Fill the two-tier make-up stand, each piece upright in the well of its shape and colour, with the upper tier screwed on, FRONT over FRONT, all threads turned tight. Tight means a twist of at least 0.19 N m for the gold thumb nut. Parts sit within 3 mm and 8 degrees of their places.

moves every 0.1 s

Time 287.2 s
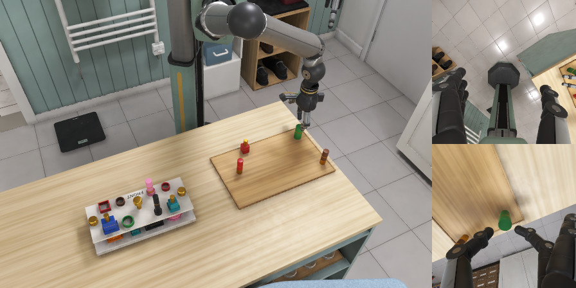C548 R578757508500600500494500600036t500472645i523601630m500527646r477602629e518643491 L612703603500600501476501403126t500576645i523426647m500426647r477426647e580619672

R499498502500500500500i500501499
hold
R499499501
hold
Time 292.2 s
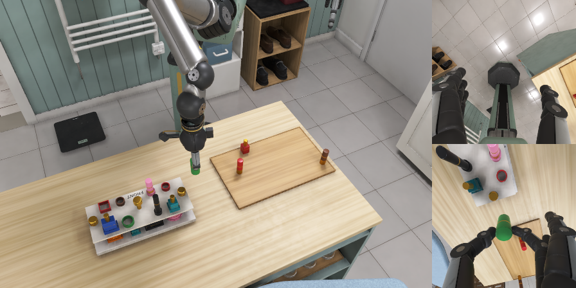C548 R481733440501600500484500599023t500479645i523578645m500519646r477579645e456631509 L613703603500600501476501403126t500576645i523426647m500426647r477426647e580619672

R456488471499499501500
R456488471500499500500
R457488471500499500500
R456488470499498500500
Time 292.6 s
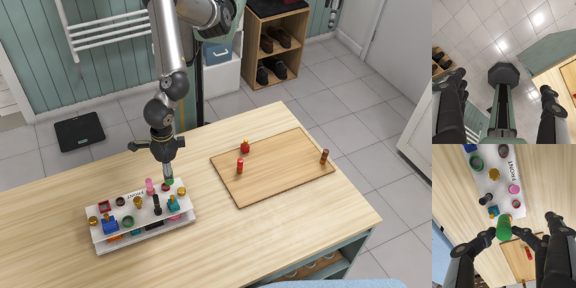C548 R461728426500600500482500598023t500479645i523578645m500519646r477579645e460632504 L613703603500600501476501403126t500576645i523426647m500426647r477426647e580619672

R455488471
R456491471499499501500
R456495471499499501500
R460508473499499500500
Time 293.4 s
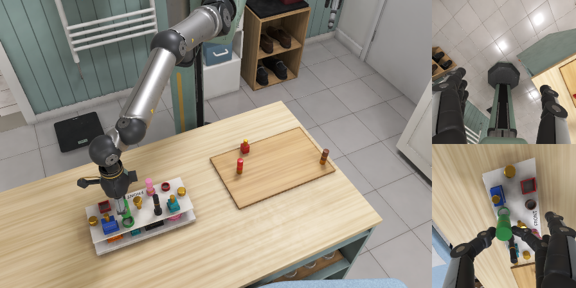C548 R432741406501600500479500598023t500479645i523578645m500519646r477579645e465661485 L612703602500600501476501403126t500576645i523426647m500426647r477426647e580619672

R498524500
R500512501
R500505502
hold
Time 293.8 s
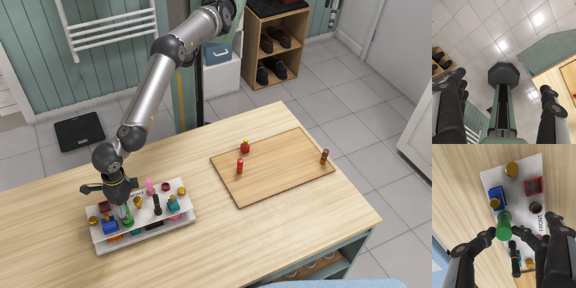C548 R432746406500600499479501598023t500479645i523578645m500519646r477579645e464665485 L613703603500600501476501403126t500576645i523426647m500426647r477426647e580619672

hold
hold
hold
R500499502500499500500
hold
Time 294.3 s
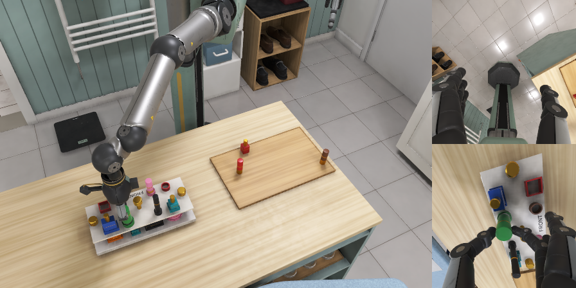C548 R432746406500600499478501598023t500479645i523578645m500519646r477579645e464665485 L613703603500600501476501403126t500576645i523426647m500426647r477426647e580619672

hold
hold
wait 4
R500500503499500501500
hold
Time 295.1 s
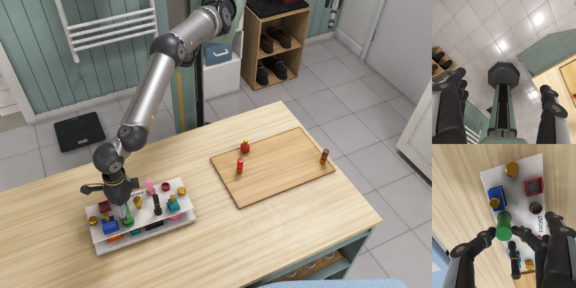C548 R432747406499600499478501598023t500479645i523578645m500519646r477579645e464664485 L613703603500600501476501403126t500576645i523426647m500426647r477426647e580619672

R499500502
R499502501
R500504501
R500504502
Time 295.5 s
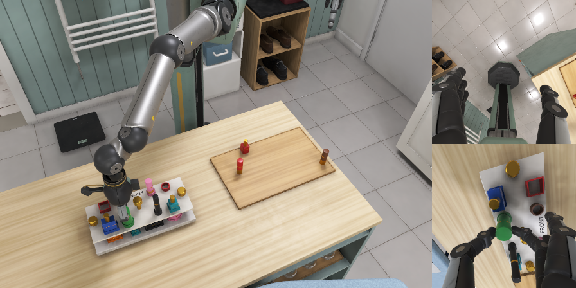C548 R432748406499600499478501598023t500479645i523578645m500519646r477579645e464664485 L613703603500600501476501403126t500576645i523426647m500426647r477426647e580619672

R499504502
R499504502
R500505502
R500503502
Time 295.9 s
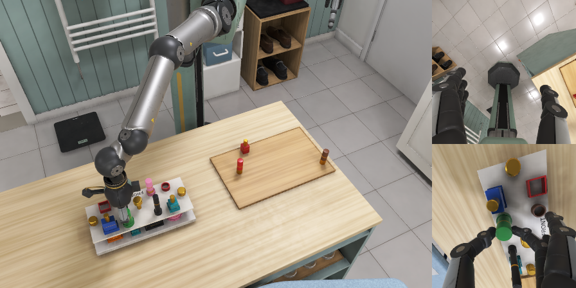C548 R432751406499600499478501597023t500479645i523578645m500519646r477579645e463665485 L613703603500600501476501403126t500576645i523426647m500426647r477426647e580619672

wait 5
R499498502
hold
hold
Rt500512496m500484494
R500499502t500505498m500493498
Rt500499500m500500501
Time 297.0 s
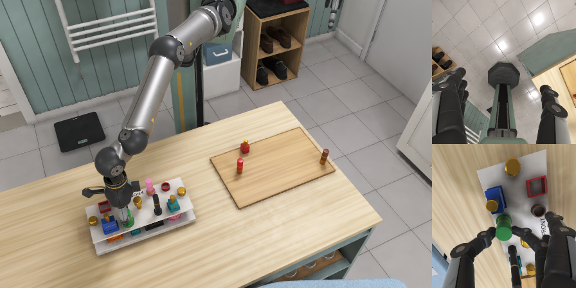C548 R432751406499600499478501598023t500479645i523578645m500520646r477579645e463665485 L613703603500600501476501403126t500576645i523426647m500426647r477426647e580619672

Rm500501500
R499499502t500499500
Rt500499500m500500499
Rt500498500m500501499
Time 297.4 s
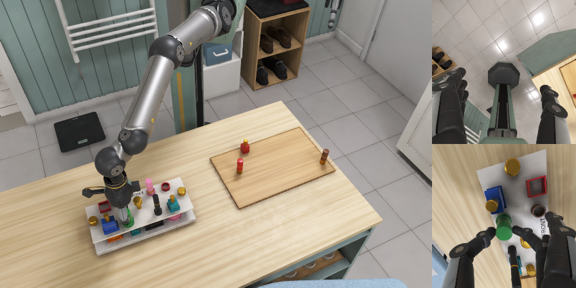C548 R432751406499600499478501598027t500477645i523578645m500522647r477579645e463665485 L613703603500600501476501403126t500576645i523426647m500426647r477426647e580619672

Rt500495500m500504500
Rm500504500
Rt500497500i500502499r500502499
Ri500513493r500512493
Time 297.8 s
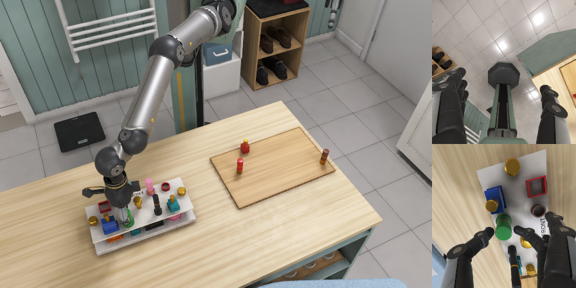C548 R432751406499600499478501598035t500473645i523578645m500525646r477579645e463665485 L613703603500600501476501403126t500576645i523426647m500426647r477426647e580619672

R500489502i500517490r500517490
R501475502i500518488r500517489
R512469507r500512491
R528471515t500499500i500509493
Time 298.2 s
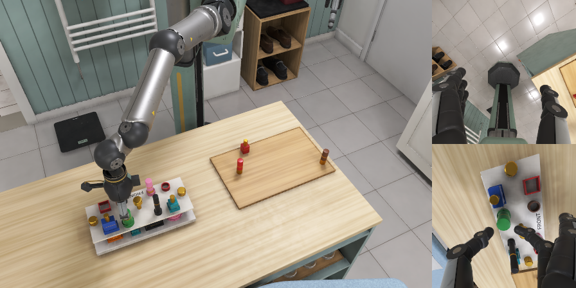C548 R435743407499600499478501598035t500473645i523596634m500526646r477596635e464658487 L612703603500600501476501403126t500576645i523426647m500426647r477426647e580619672

R540482520i500506495r500507494
R546495522m500501500r500508493
R549503522501500500500r500507494
R549505522r500503497
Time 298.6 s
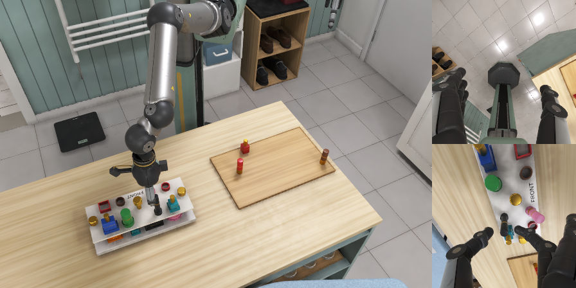C548 R454739416498600498478501598037t500472645i523602630m500526646r477602630e463644494 L613703603500600501476501403126t500576645i523426647m500426647r477426647e580619672

R549504523
R549503523
R549503523
R549504523
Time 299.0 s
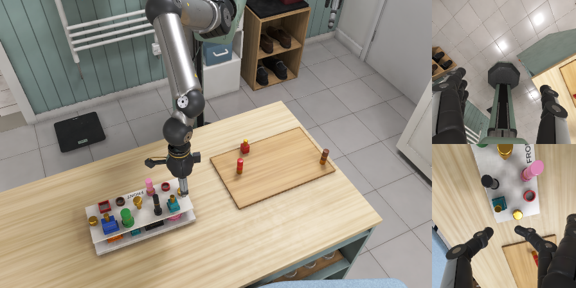C548 R477741425498600499478501598037t500472645i523602629m500527646r477603629e463639498 L613703603500600501476501403126t500576645i523426647m500426647r477426647e580619672

R549504522
R548504522
R549504523501500499500
R548504522
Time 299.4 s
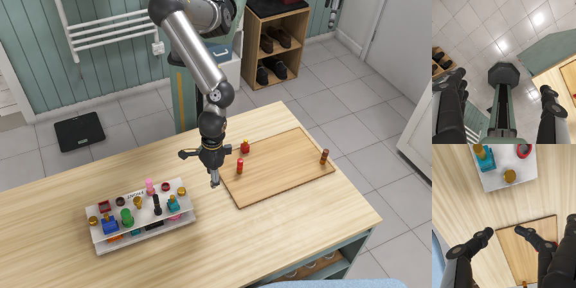C548 R499743435499600499478501598037t500472645i523602629m500527646r477603629e465638497 L613703603500600501476501403126t500576645i523426647m500426647r477426647e580619672

R549504522
R548504522
R548504523
R549503522
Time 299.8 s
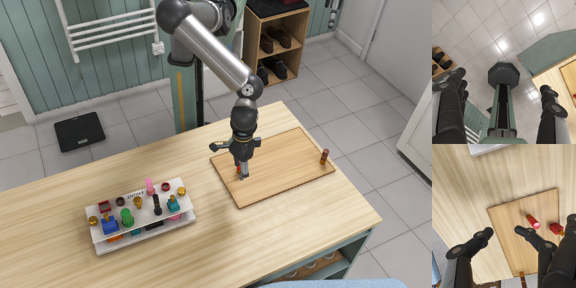C548 R521746444499600499478500598037t500472645i523602629m500527646r477603629e471641493 L613703603500600501476501403126t500576645i523426647m500426647r477426647e580619672

R549503522
R549504523
R549504523
R549504522
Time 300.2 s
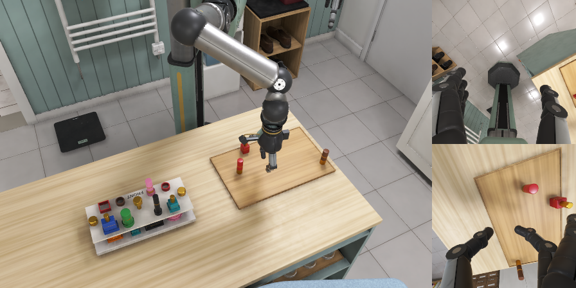C548 R543748454499600500478500598037t500472645i523602629m500527646r477603629e482646487 L613703603500600501476501403126t500576645i523426647m500426647r477426647e580619672

R549503522
R549503522
R549503522500500499500
R549503523
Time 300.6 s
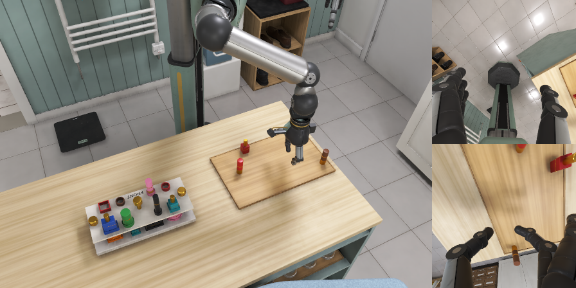C548 R565750463499600500479500598037t500472645i523602629m500527646r477603629e499648485 L613703603500600501476501403126t500576645i523426647m500426647r477426647e580619672

R549503523
R549503523
R546503521
R542503519
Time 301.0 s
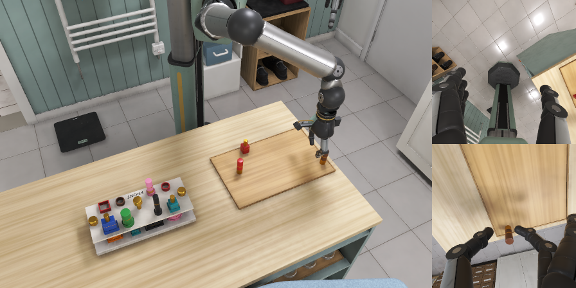C548 R587752472499600500479500598037t500472645i523602629m500527646r477603629e520646489 L613703603500600501476501403126t500576645i523426647m500426647r477426647e580619672

R531504515
R518506510
R507505505
hold
